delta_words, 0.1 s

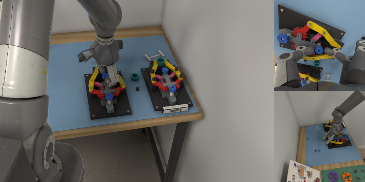R -77 794 855, -2 100 4, -49 -5 87, 29, tips 0 -28 157, 30 118 163, 0 25 160, -30 117 163. Base. Camera 1658, 4 71 70, 100 -5 0

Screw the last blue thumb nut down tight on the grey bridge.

R right 0 ccw 25 close 5t500503501i500507494m500496500r500508494 B500500500
